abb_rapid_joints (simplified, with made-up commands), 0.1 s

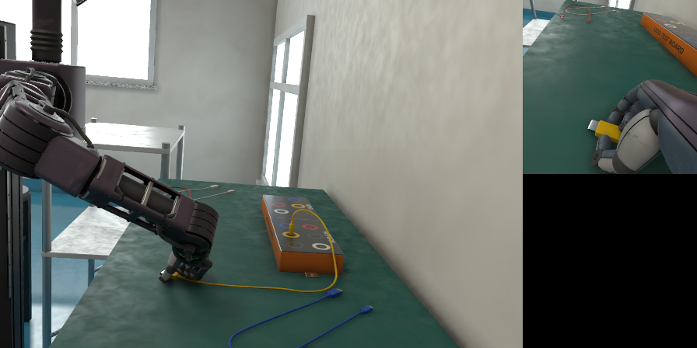R joints 80 71 -109 89 139 -63 -59, 372 -268 -2, -45 22 -86, 45 89 0, 7, tips 15 24 90, 15 51 91, 5 36 63, -8 34 55, -18 33 50. Torso joints 590. Base. Camera 451 -1101 376, 8 98 -20, 99 -7 9
MoveAbsJ [80.3,71.3,-108.8,89.4,139.3,-62.7,-59.5], v10, fine, tool0;
g_MoveTo 7.4;
Set_thumb [15.2,23.9,90.3];
Set_index [15.4,51.4,91.4];
Set_middle [5.5,36.4,62.7];
Set_ring [-8.1,33.6,55.2];
Set_little [-18.2,32.6,49.7];
Set_torso [589.5];
Set_base [0.0,0.0,0.0];

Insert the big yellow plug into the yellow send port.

MoveAbsJ [80.2,71.3,-108.8,89.3,139.4,-62.6,-59.6], v10, fine, tool0;
g_MoveTo 0.0;
Set_thumb [14.2,27.9,88.3];
Set_index [15.4,47.4,89.4];
Set_middle [5.5,36.4,61.7];
Set_little [-17.8,32.5,49.3];
Set_base [-0.1,0.0,0.0];
